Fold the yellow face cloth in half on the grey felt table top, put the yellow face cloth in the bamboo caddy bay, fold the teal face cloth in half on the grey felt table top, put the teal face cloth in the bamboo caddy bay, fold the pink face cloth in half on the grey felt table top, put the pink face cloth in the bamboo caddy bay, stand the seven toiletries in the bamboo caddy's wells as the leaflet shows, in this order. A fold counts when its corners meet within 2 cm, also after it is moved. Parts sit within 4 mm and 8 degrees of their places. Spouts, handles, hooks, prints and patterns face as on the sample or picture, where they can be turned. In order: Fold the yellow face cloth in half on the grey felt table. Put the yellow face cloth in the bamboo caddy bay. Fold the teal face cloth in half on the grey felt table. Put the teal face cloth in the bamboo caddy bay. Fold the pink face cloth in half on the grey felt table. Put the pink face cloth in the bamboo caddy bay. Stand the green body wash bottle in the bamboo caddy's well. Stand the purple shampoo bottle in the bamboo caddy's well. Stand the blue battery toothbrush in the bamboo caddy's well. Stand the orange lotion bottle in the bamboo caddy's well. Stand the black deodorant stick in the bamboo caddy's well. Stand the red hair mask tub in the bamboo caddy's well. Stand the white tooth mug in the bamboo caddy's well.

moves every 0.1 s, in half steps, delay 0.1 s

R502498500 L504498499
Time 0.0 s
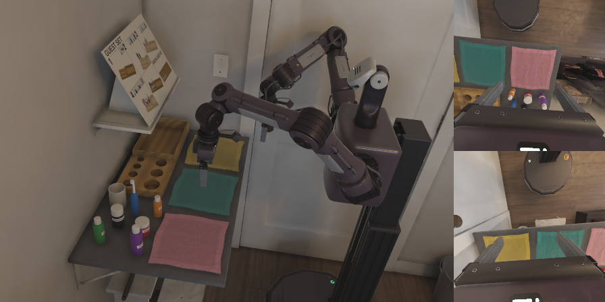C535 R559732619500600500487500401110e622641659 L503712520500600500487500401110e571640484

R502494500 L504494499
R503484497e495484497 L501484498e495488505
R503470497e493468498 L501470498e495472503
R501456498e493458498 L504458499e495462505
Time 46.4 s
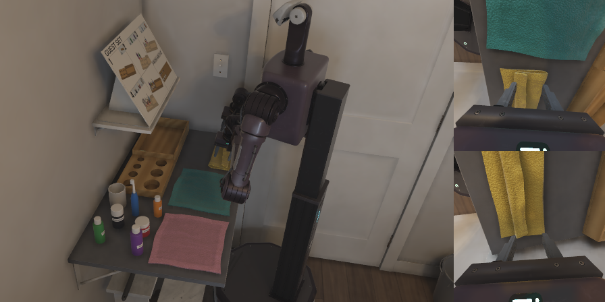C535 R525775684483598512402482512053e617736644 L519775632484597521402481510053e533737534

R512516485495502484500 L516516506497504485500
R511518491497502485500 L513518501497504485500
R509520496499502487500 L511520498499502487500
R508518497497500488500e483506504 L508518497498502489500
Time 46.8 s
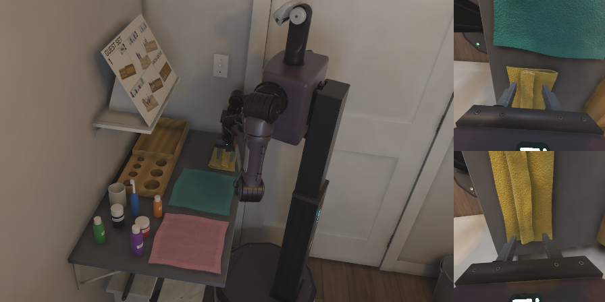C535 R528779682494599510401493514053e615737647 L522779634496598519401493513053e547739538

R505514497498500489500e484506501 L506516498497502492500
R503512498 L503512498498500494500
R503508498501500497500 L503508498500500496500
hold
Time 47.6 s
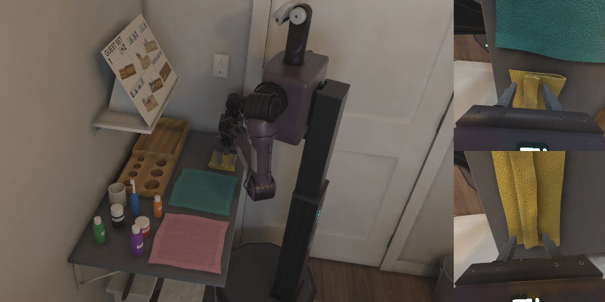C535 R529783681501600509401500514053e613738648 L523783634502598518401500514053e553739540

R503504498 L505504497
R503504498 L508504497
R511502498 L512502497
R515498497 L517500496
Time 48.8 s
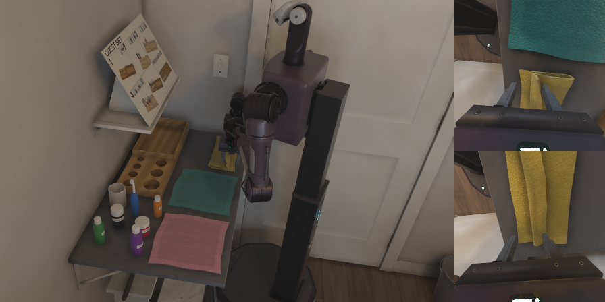C535 R534781681501600509401499514053e618736645 L529781633501598517401499514053e548739537

R513494499 L512492497500500504500
R512492497500500504500 L512494497
R514494496500500504500 L512496497502498503500
R515496497502500503500 L515496497502498503500
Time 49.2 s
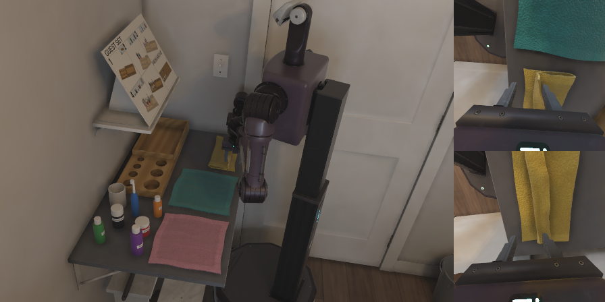C535 R537780680497600509401496514053e622734642 L532780632499598518401496513053e544739535

R514498496502500503500 L513498499500500504500
R514500496502498503500 L512500497500500504500
R515500497505498504500 L512500497500500504500
R513500499505500504500 L514500496500500504500
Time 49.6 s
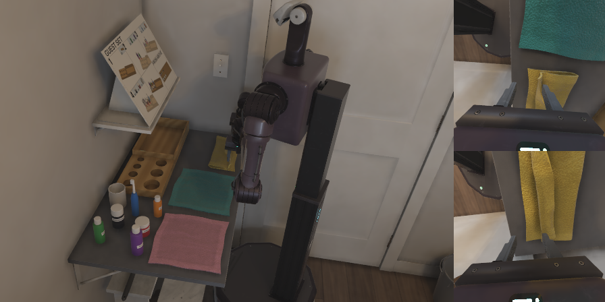C535 R540779680495599511401493513053e627732642 L535779632495598518401493512053e538738534

R512500497505500504500 L512500497
R509500496505500504500 L509500496501498502500
R508500497 L508500497
R508500497503500501500 L506500498499500503500
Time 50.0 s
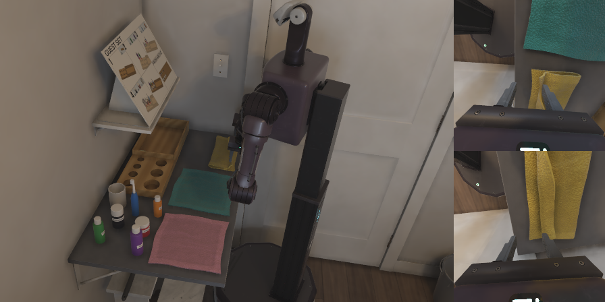C535 R542780680492599514401490513053e633729646 L537780631493598519401490512053e534737533

hold
hold
hold
R501498497
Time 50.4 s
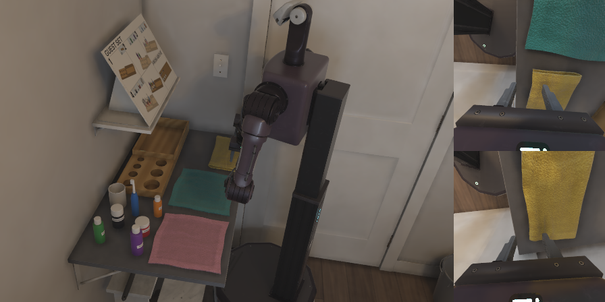C535 R543780679492599515401490513053e634729647 L537780632492598518401489512053e533737534

R499498498 L501498497
R497496502 L494496499
R492496505497500499503 L489496498502500499503
R485496510 L482496497501500497500
R480494510497500499504 L475494497499500498504
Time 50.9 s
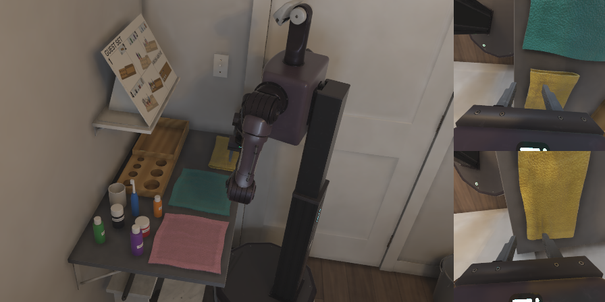C535 R541779681492599514401490513053e630731645 L535779631493598519401491512053e536738533

R474492515496500498500 L467494497497500499500
R469494515496500498506 L465496497496500498506
R467496512494500499500 L464496499496500498500
R468498509493500497500 L463498502496500498500
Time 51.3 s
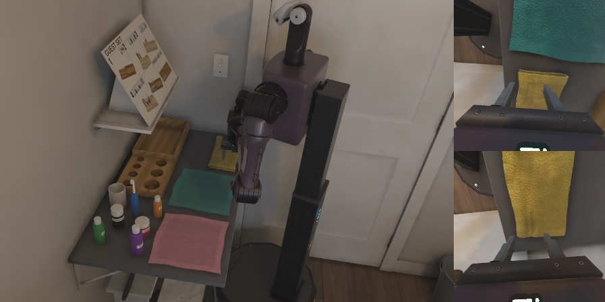C535 R534778684494599510401492513059e619735642 L527778631495599516401493512059e541738535

R466498505493500497500 L462500503493502497500
R462500503493500497500 L462500503492502495500
R460502504493500497500 L462502503492500495500
R462504503494500494500 L464504504491500497500
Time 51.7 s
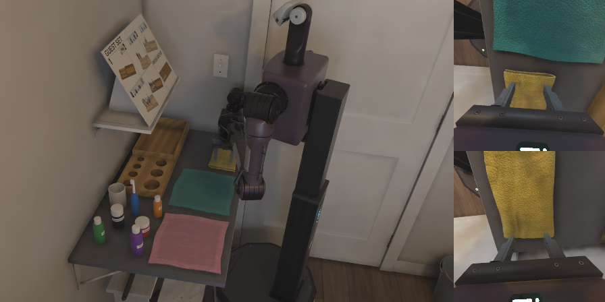C535 R525779686496600505401496513059e607739643 L518779632498599511401497513059e544740542

R468506502495500496500 L467506504490500499500
R473510503496500498500 L472510504490500499500
R482514502496500498500 L481516500492500498500
R488518500 L488518500494500499500
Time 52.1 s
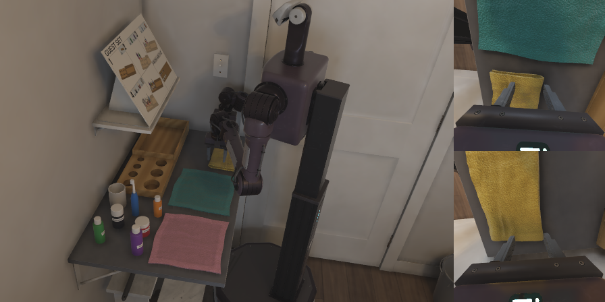C535 R519781687499600501401499513059e599740646 L512781633500600503401500514059e541740548

R492518498497500499500 L492518498496500500500
R494514499 L494512499
L497506499
L500500500500500500500
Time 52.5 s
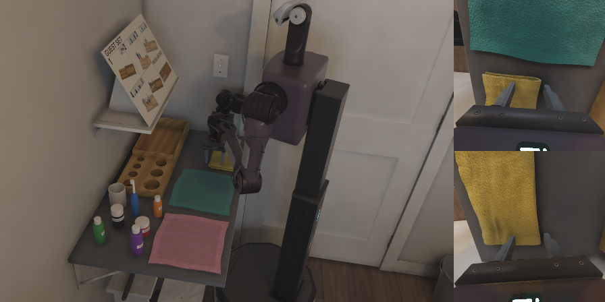C535 R517784687500600499401500513059e597740646 L510784634500600501401500514059e541740549

hold
hold
L501500497
R502502499 L501502497
R501504497 L501506497
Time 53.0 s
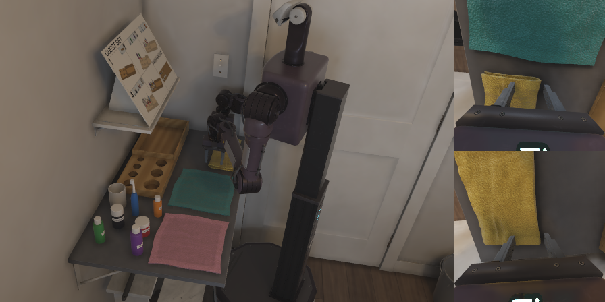C535 R517785687500600500401500513059e597740646 L510785634500600501401500514059e541740549

R501504497 L502506499
R502504499 L502506499
R502504499 L502504499
R502504499 L502504499
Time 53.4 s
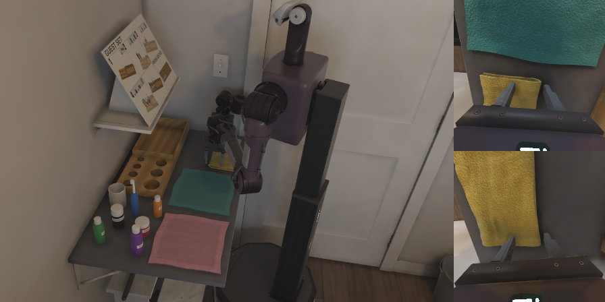C535 R517786687500600500401500513059e598740647 L510786634500600501401500514059e542740549

R502504499 L502504499
R502506499 L502506499
R501506497 L502506499
R501504497 L501506497
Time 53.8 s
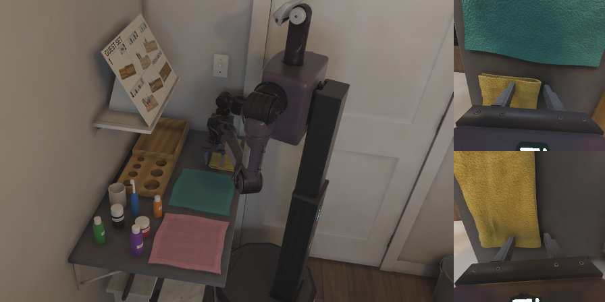C535 R517787687500600500401500513059e598740647 L510787634500600501401500514059e542740550

R502504499 L501506497
R502506499
hold
L502506499
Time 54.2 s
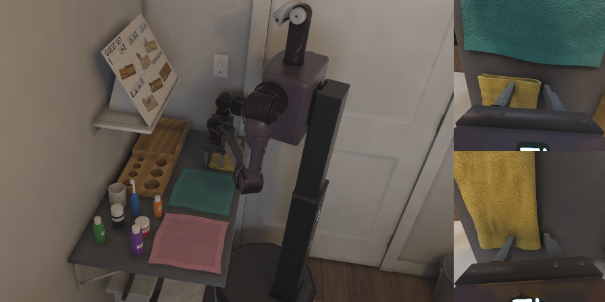C535 R517788687500600500401500513059e598740647 L510787634500600501401500514059e542740550

hold
R502504499
hold
hold
R502504499500500500495 L502506499498500501495
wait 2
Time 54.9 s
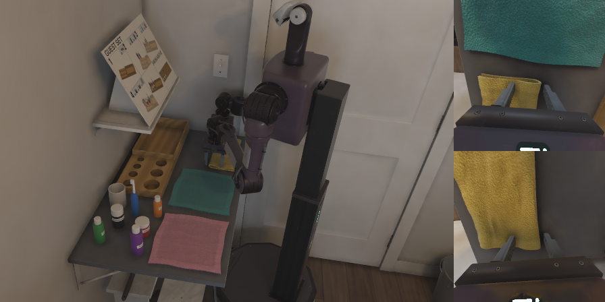C535 R517788687501600500401501513059e598740647 L510788634501600500401501514059e542740550

hold
L499504498
hold
R502506499
hold
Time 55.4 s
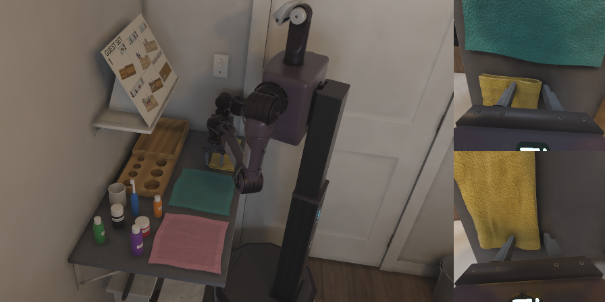C535 R517788687501600500401501513057e598740647 L510788634501600500401501514054e542740550

R499504498 L499506498
hold
R500504500499502503495 L501506497501498502495
R503504498 L503506498
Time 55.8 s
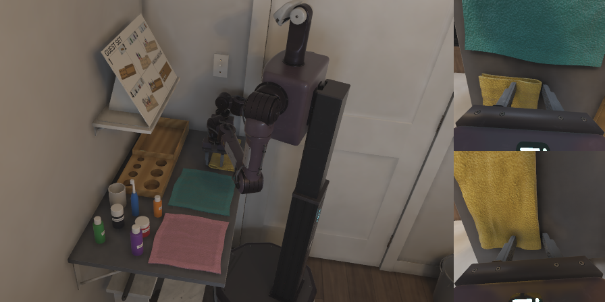C535 R518788687501600499401501514050e598740647 L510788634501600501401501514054e542740550

R503504498502500503495 L505504497501500502490
R506504498 L508504497
R506504498499500503494 L505506497499500503495
R506504498 L505506497
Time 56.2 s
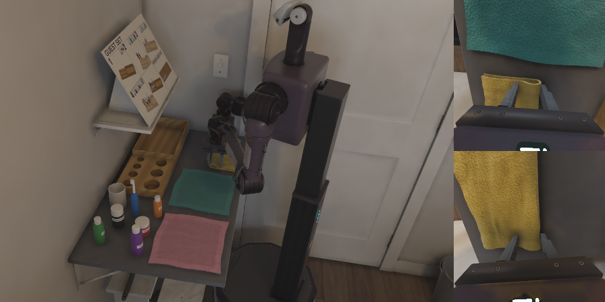C535 R519788686500600500401500514040e599740647 L512788633500600501401500514039e542740549

R506504498500500500495 L505506497498500501495
R508506497 L508506497
R506506498501500502495 L507506496501500502495
R508504497 L509506496
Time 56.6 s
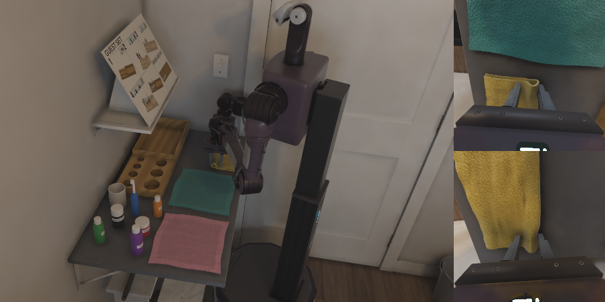C535 R520788686500600500401500514030e600740646 L513788633500600501401500514029e542740549

R508504497498500501495 L508506497500500500495
R509506499 L508506497
R508506497500500500495 L507506496498500501495
R511504498 L509506496
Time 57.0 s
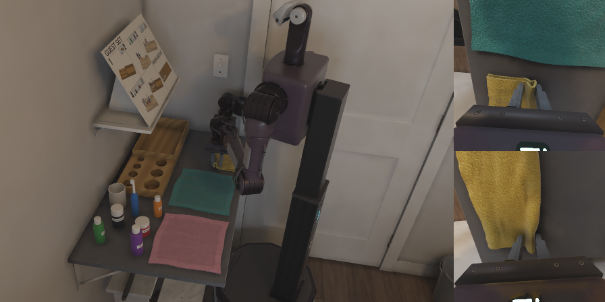C535 R521788686500600500401500514019e601740645 L514787633500600501401500514019e542740548

R508506497501500502495 L508506497500500500495
R508504497 L509506496500500500500
R508504497500500500493 L507506496500500500493
R511506498500500500493 L509504496500500500493
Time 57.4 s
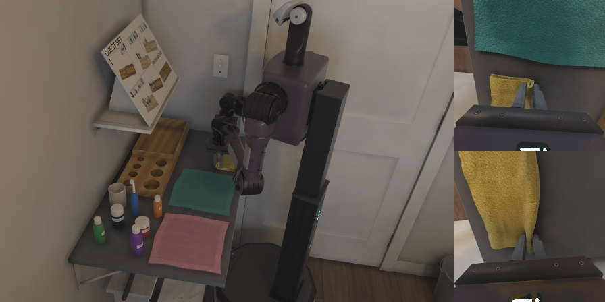C535 R522788686500600500401500514009e602739645 L515788633500600501401500514009e543740548

hold
R511504498 L507506496
L509506496
hold
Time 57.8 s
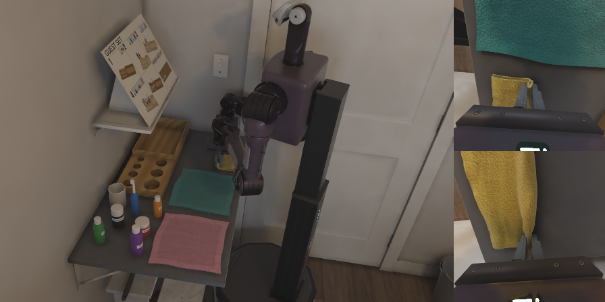C535 R523788686499600500401499514009e603739644 L516788633500600501401500513008e543740547

R506506498 L507504496
hold
R506506498499500498500
hold
hold
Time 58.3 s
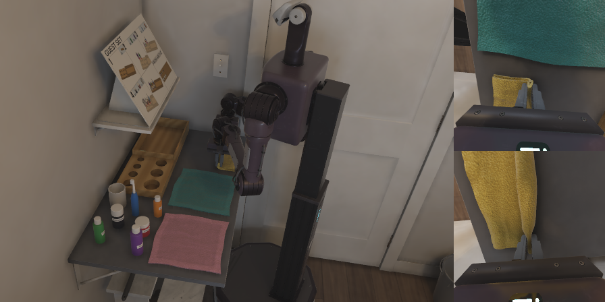C535 R523788686499600500401499514009e603739644 L516787633500600501401500514008e543740547

R506500498 L505500497
R506494498503500501500 L505494497501500502500
R506486498504500502500 L502486496502500503500
R504476500505500504500 L501478497503500505500
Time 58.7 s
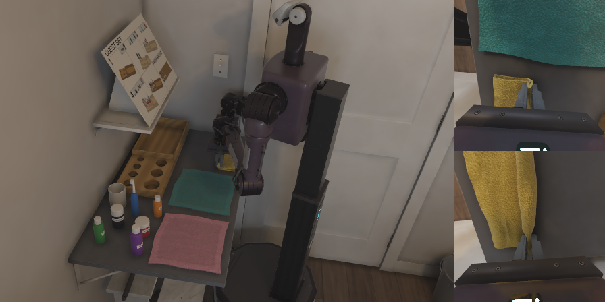C535 R524787686499600501401499514009e604739644 L516787633499600502401499514008e542740546

R500468500505500508500 L499470498507500507500
R497464499506500510500 L497466499511500510500
R496462500509500513500 L494464499513500513500
R494462502510500515500 L493464500514498515500
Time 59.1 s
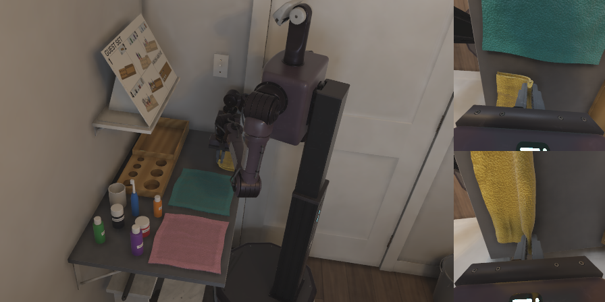C535 R523780686493600505401492513009e608738644 L516780633493599508401492513008e538739541

R491464501509498518500 L491462501517496515500
R489464502509498518500 L489464502516498518500
R489466502509498518500 L488466500514498517500
R485466503509498518500 L485466503511496517500
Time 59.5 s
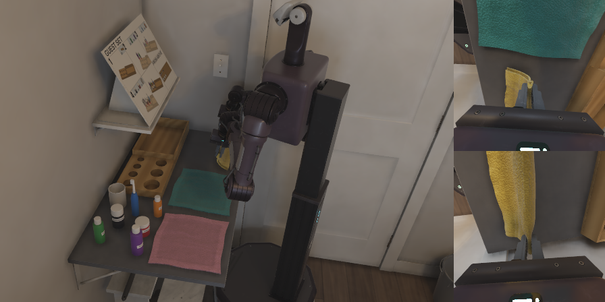C535 R521772687480597512403479511009e613737644 L513772633480596520403478510008e528737535

R482466505506498517500 L483466504511496517500
R477468505506498517500 L479468504510496515500
R474468505506498517500 L474470505508496516500
R474470505508498516500 L472470504508496516500
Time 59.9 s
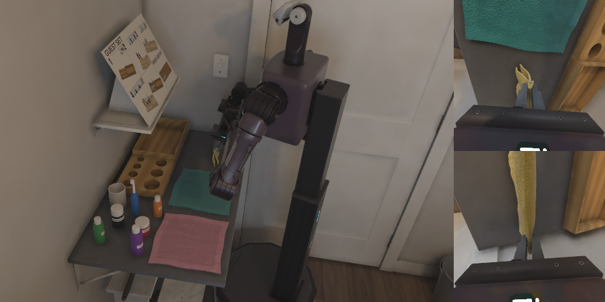C535 R516765688467593517406466508009e614737643 L509765634468591526406466505008e514731533

R473474506508498516500 L472472504505496516500
R474476507505498516500 L473476506504496514500
R471478507505498516500 L470480505503496515500
R468482506504498514500 L470482505501496513500
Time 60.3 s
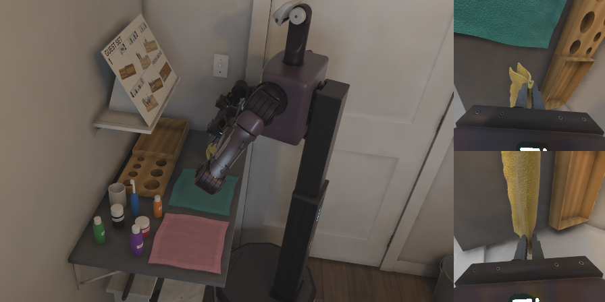C535 R510759689456588520411454505008e614737646 L502759636457586529411455500008e503725535

R468484506506498513500 L468482506501496513500
R468484506506498513500 L468484506503498512500
R472488508505498511500 L470488505502498511500
R475490506503498508500 L476492503501498509500
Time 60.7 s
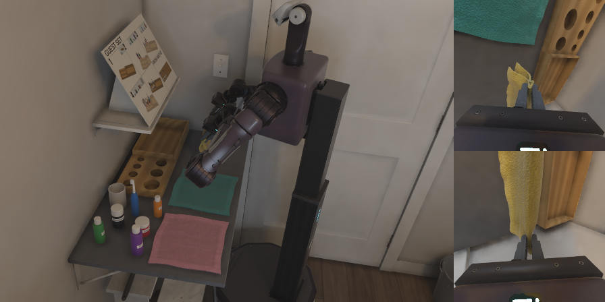C535 R502756691448582523416446502008e612738650 L495756638449581529415447498008e497721537

R483494504502498506500 L482494502500498507500
R489496502 L488496500
R496498500502500503500
L502498499501500502500
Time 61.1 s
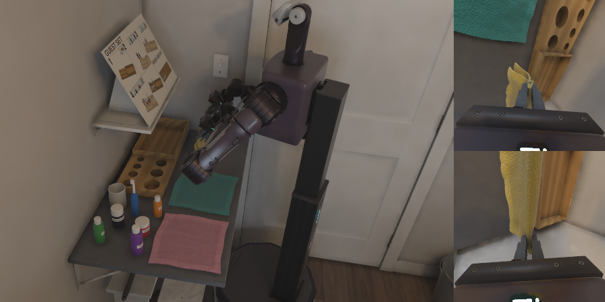C535 R498755692445580523418443501008e610738650 L491755638445579528417444497008e496720537

hold
hold
hold
hold
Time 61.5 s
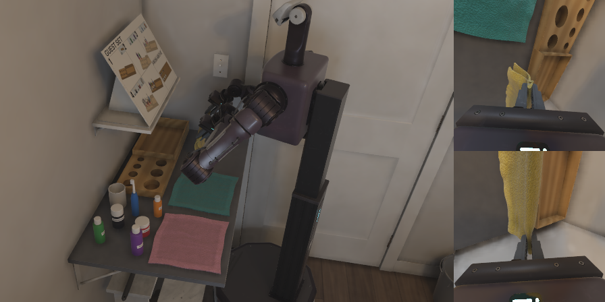C535 R499755692444580523418443500008e611738651 L491755638445578529418443497008e495720537

hold
hold
hold
hold
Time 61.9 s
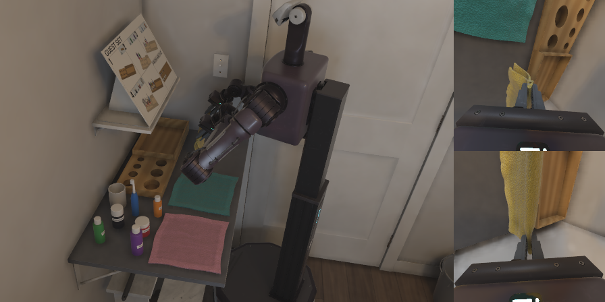C535 R498755692444580523418443500008e611738651 L491755638445579529418443497008e495720537

hold
R496494500501500502500 L494494499
R488490500502500503500 L488490500500498504500
R478488502502498506500 L479488501500498507500
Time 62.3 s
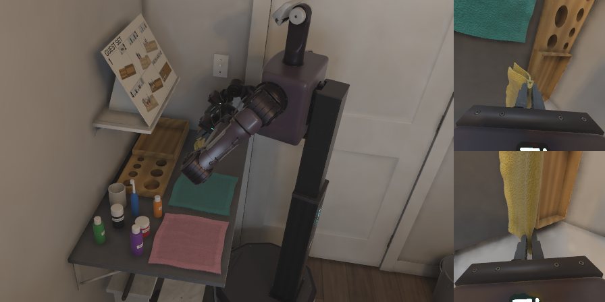C535 R498754692444579523419442500008e610739652 L490754639445578528418443497008e495719538

R470484505503498508500e480504517 L471484502501498509500
R466482506504498509500e480504527 L466484503501496509500
R463480505504498509500e476504525 L462482503499496510500
R461484506503498508500 L460484504499498510500
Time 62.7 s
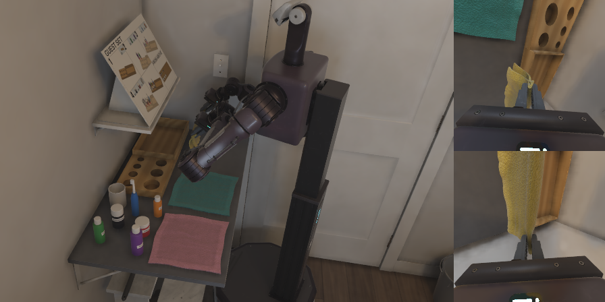C535 R490751693439575524422438498008e605739656 L483751640439575527422438495008e492717539

R458486505503498508500 L460486504501498509500
R457490504503498508500 L457490504500498507500
R458494505503500508500 L457494504500498507500
R457496506502500506500 L457496504500498507500
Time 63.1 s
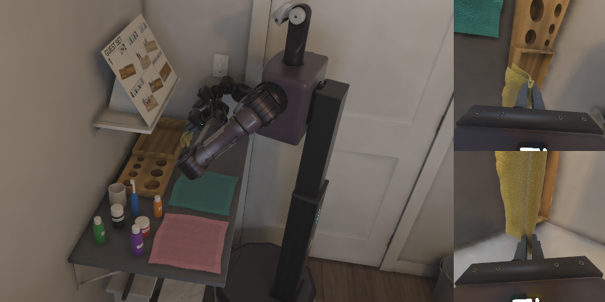C535 R481749694435572524425434496008e599740660 L473749641435571526425434494008e491716539

R455496508500498507500 L456496505497498507500
R456496505502498506500 L456498505497498507500
R460498504 L459498503
R464502504501500502500 L463502502497500502500
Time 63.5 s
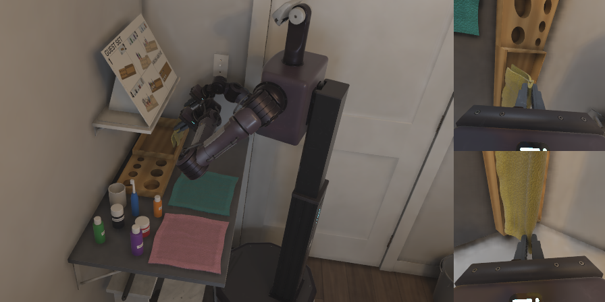C535 R470749696432569524428431495008e591740663 L463749642431568524428430494008e492717539

R471510502497500499500 L471510502497500499500
R478524502497502495500 L476524503497502495500
R482538502496502491500 L482540502496502491500
R491544501497502488500 L492546498495502489500
